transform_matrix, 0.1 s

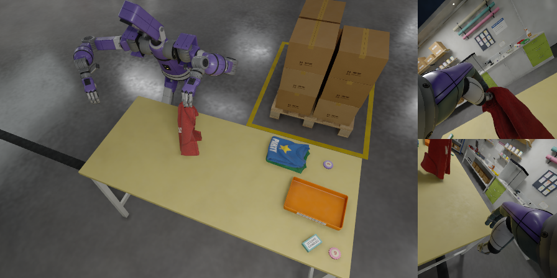R 505 -254 249, 11 9 -99, 76 64 14, 50, tips 15 14 124, 21 79 126, 4 80 125, -12 80 122. L 526 402 432, 43 0 -90, -90 1 -43, 0, tips 17 -43 123, 16 -59 126, 3 -54 124, -12 -50 122. Base. Camera 1372 909 1432, -54 -25 -80, -36 93 -5
right matrix: -0.642 0.759 0.110 0.505 0.766 0.637 0.086 -0.254 -0.005 0.139 -0.990 0.249; gripper: 0.050; thumb: 0.015 0.014 0.124; index: 0.021 0.079 0.126; middle: 0.004 0.080 0.125; ring: -0.012 0.080 0.122
left matrix: -0.005 -0.904 0.427 0.526 -1.000 0.005 -0.002 0.402 -0.001 -0.427 -0.904 0.432; gripper: 0.000; thumb: 0.017 -0.043 0.123; index: 0.016 -0.059 0.126; middle: 0.003 -0.054 0.124; ring: -0.012 -0.050 0.122
base: 0.000 0.000 0.000

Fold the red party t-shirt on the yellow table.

right matrix: -0.642 0.761 0.090 0.505 0.767 0.637 0.077 -0.256 0.002 0.118 -0.993 0.247; index: 0.021 0.080 0.126
left matrix: -0.006 -0.920 0.392 0.525 -1.000 0.005 -0.003 0.378 0.001 -0.392 -0.920 0.409; thumb: 0.019 -0.069 0.109; index: 0.020 -0.036 0.117; middle: 0.004 -0.046 0.121
